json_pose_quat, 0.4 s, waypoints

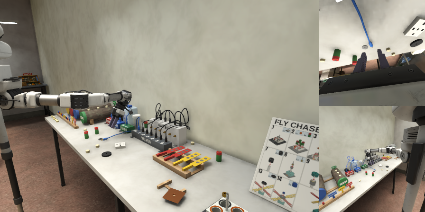R 751 59 90, -52 -13 -84, 25 -97 0, 32. Base. Camera 597 -1282 504, 34 91 -22, 93 -36 -4
{"arm": {"position": [0.751, 0.059, 0.090], "rotation": [0.034, 0.953, 0.119, -0.277], "gripper": 0.032}, "base": [0.000, 0.000, 0.000]}

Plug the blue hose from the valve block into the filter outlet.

{"arm": {"position": [0.742, 0.058, 0.077], "rotation": [0.036, 0.951, 0.118, -0.284]}}
